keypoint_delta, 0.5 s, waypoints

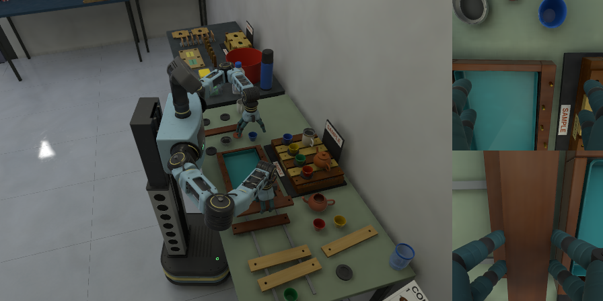R 115 1138 825, 1 100 -1, -24 1 97, 43, tips 19 -29 130, 19 30 131, -19 29 131, -19 -30 131. L 80 1067 1242, 0 100 0, 97 0 23, 112, tips 18 66 131, 19 -66 131, -19 -66 131, -19 66 131. Base. Camera 2072, -3 70 72, 100 4 0

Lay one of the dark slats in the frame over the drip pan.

R474512587496501518504499490t500508499i500485497m500487497r500515497 L500500500500500502500501501t500500500i500500500m500500500r500500500 B500500500
